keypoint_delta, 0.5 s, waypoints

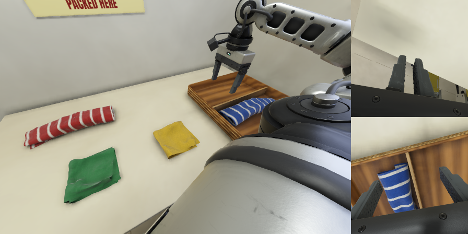R 184 230 407, -4 100 1, -44 -2 90, 93. L -427 270 -84, 0 100 -1, 75 0 66, 14. Base. Head -43 46. Camera 402, 0 72 70, 100 0 0

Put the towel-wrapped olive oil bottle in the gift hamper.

R408500498496502496491498506
